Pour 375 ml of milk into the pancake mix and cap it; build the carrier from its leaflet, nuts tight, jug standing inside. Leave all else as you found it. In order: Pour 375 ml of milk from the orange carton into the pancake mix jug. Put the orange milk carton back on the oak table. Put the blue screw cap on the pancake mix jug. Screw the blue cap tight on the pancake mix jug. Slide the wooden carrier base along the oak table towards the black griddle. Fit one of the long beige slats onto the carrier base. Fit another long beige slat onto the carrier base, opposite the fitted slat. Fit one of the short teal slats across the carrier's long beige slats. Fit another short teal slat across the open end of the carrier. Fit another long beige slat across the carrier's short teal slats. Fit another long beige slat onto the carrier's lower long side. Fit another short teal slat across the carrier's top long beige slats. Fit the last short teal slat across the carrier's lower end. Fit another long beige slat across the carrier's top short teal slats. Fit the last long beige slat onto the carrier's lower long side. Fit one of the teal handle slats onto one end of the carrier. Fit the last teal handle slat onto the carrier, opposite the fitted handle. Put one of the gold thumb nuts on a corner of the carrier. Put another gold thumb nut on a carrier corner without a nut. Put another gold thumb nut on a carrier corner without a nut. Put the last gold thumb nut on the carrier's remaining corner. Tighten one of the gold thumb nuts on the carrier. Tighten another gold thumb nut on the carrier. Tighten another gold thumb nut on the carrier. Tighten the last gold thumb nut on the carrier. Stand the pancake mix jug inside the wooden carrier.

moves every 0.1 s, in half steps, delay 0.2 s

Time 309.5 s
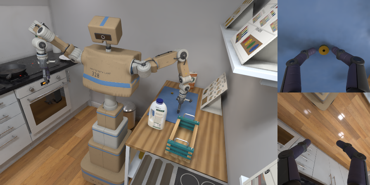C530 R355628492500600500532500405062t500460646i500539647e330557539 L603705536500600500466500406037t500527646i500473647e581581537

hold
Lt500495500i500505500
hold
Lt500495500i500505500
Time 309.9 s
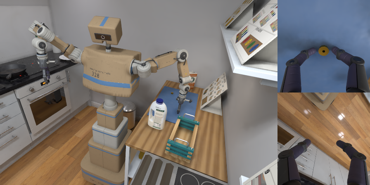C530 R355628492500600500532500405062t500460646i500539647e330557539 L603705536500600500466500406037t500527646i500473647e581582537

Lt500495500i500505500
Lt500495500i500505500
Lt500495500i500505500
Lt500498500i500505500
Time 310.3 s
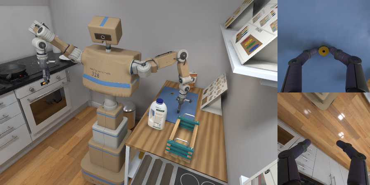C530 R355628492500600500532500405062t500460646i500539647e330557539 L603705536500600500466500406025t500521646i500479647e581582537

Lt500497499i500504499
Lt500493497i500511496
L499498502t500488495i500517493
Lt500488495i500518492
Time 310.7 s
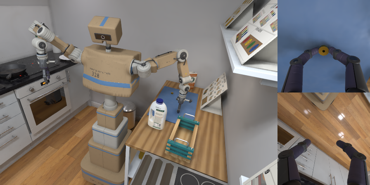C530 R355628492500600500532500405062t500460646i500539647e330557539 L603705536500600500466500406021t500519646i500481647e581582537

Lt500488496i500518493
hold
hold
Lt500480491i500529486
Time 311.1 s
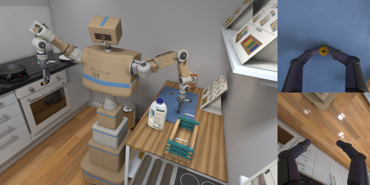C530 R355628492500600500532500405062t500460646i500539647e330557539 L603705536500600500466500406019t500518646i500482646e581582537

L499492502t500469483i500542473
L499468502t500467480i500545469
L497438497500496500500i500545469
L493406489500490500500t500468482i500546469
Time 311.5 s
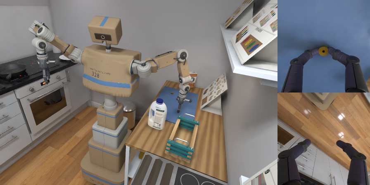C530 R355628492500600500532500405062t500460646i500539647e330557539 L603704536500600500466500406017t500516645i500483646e581582537

L486388476498484499500t500469482e465400452
L476396448498480499500e469402412
L462416421499478502500e470418399
L453444398499478502500e471442416
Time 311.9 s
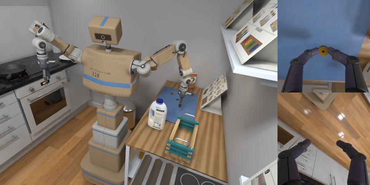C530 R355628492499600500532500405062t500460646i500539647e330557539 L601685533501600501474501403017t500516645i500482646e575566532

L453468388499478502500
L454480381499478502500
L460484383499478502500
L466484378499478502500
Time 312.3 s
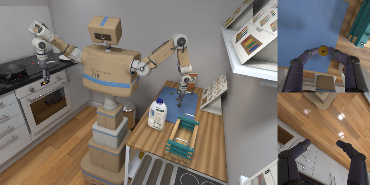C530 R355628492499600500532500405062t500460646i500539647e330557539 L592675511501600501489501401017t500516645i500482646e570553514

L473482376499478502500
L479484376497478500500
L486484376497478500500
L493486377497480500500
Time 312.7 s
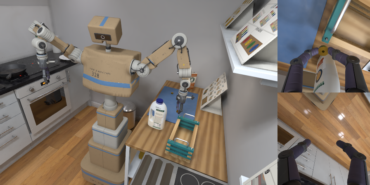C530 R355628492499600500532500405062t500460646i500539647e330557539 L586672485500600501505501400017t500516645i500482646e567550502

L497486372499478502500
L503488375499478502500
L507488376497480500500
L513488375498480499500
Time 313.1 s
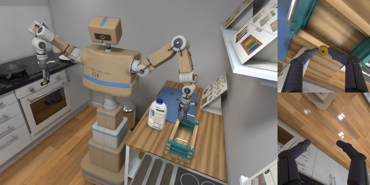C530 R355628492500600500532500405062t500460646i500539647e330557539 L585669459500600501520501402017t500516645i500482646e566552490

L517488376498478499500
L522488375498478499500
L525488380497480500500
L524490397496482499500
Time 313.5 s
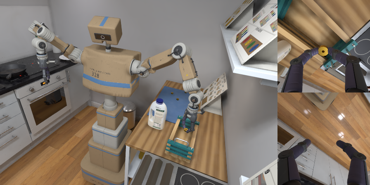C530 R355628492500600500532500405062t500460646i500539647e330557540 L588668432500600502535502406017t500516645i500482646e567560476

L520492417497486497500
L510494454498492499500
L504494485
hold
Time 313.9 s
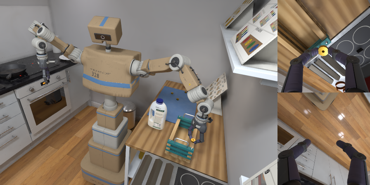C530 R355628492500600500532500405062t500460646i500539647e329557540 L593667412500600501546501411017t500516645i500482646e563571461

hold
hold
L499496502498500499500
L499512502500500500500
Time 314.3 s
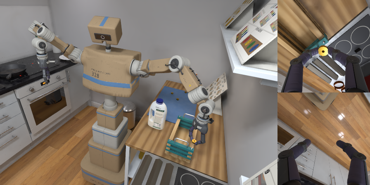C530 R355628492500600500532500405062t500460646i500539647e329557540 L593666412499600501547501412017t500516645i500482646e562573460

L499536502504500501500
L500548503506502500500
L500540503
L499524502500500500500
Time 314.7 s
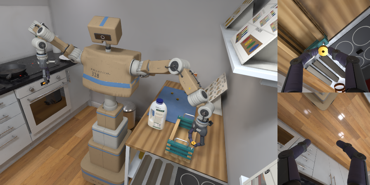C530 R355628492500600500532500405062t500460646i500539647e330557540 L593672411499600503546503411017t500516645i500482646e562576458

L497516503
L499510504
L499504504
Lt500470483i500546468
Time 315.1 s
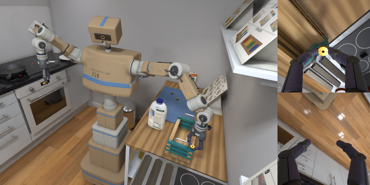C530 R355628492500600500532500405062t500460646i500539647e329557540 L593678411499600504546504411017t500516645i500482646e563581456

hold
hold
hold
hold
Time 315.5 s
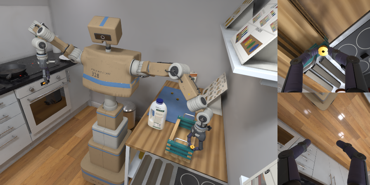C530 R355628492500600500532500405062t500460646i500539647e330557540 L593678411499600504546504411017t500516645i500482646e563581456

L495494503
hold
hold
hold
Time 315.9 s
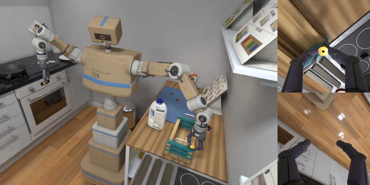C530 R355628492500600500532500405062t500460646i500539647e330557540 L593678411500600503546503411017t500516645i500483646e563581456

L497498503
L499502504500506500500
L497502503500540500500
L497498503500576500500
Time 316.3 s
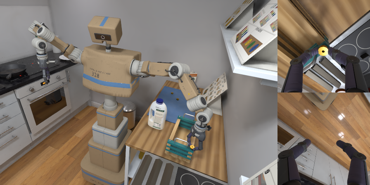C530 R355628492500600500532500405062t500460646i500539647e329557540 L593678411500600504546503411017t500516645i500483646e563581456

L497498503500596500500
L497498503500602500500
L497498503500602500500
L497498503499602502500
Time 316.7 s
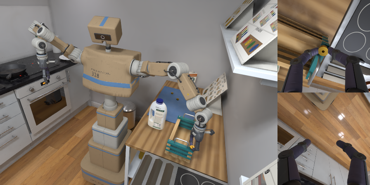C530 R355628492500600500532500405062t500460646i500539647e330557540 L593679411501600503495504400017t500516645i500483646e561580455

L497498503499602502500
L497498503500600500500
L497498503500600500500
L497498503500594500500
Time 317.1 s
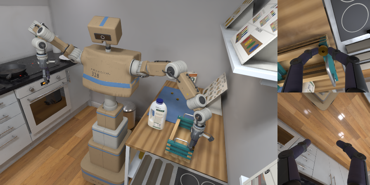C530 R355628492500600500532500405062t500460646i500539647e330557540 L593679411503600502430503429017t500516645i500482646e558578453

L497498503500562500500
hold
L499498504499504502500
hold
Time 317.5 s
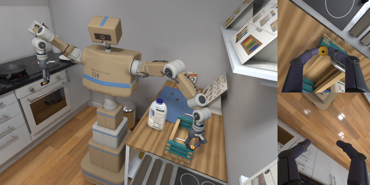C530 R355628492500600500532500405062t500460646i500539647e330557540 L593679411504600500403504475017t500516645i500482646e555578451

hold
Lt500476489i500538478
L499496502t500492497i500515495
Lt500501500i500499500
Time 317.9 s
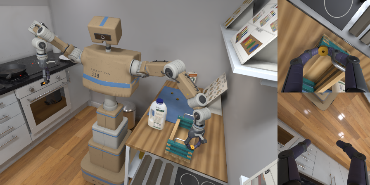C530 R355628492500600500532500405062t500460646i500539647e330557540 L593679412503600500403503476017t500516645i500482646e555578451

Lt500503500i500497500
Lt500505500i500496500
Lt500509500i500492500
Lt500509501i500492500
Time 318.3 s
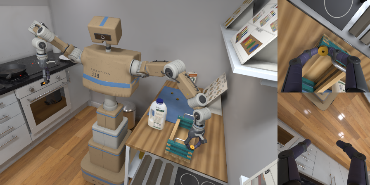C530 R355628492500600500532500405062t500460646i500539647e330557540 L593679411503600500403503476023t500519645i500480647e555578451

L499496504t500505501i500495500
hold
L499484504
L499456504
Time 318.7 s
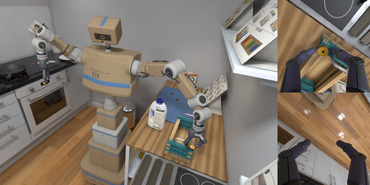C530 R355628492500600500532500405062t500460646i500539647e330557540 L593679411503600500403503476038t500527646i500472647e555578451

L501426508
L506400518500502500500
L518400541500504500500
L533418569502506501500
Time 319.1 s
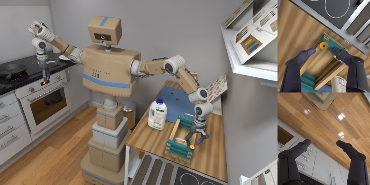C530 R355628492500600500532500405062t500460646i500539647e330557540 L593669412503600499403503476038t500527646i500472647e554572453

L544448594502506501500
L551476608
L549494616502504501500e516482531
L543502620502506501500e515488528
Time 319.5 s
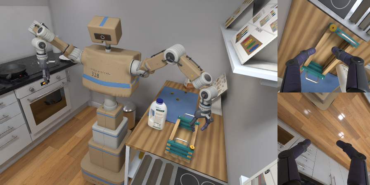C530 R355628492500600500532500405062t500460646i500539647e330557540 L600655427503600499402502479038t500527646i500472647e554560462

L536502619
L531504622503504500500
L524506624503504500500
L517506623502506501500
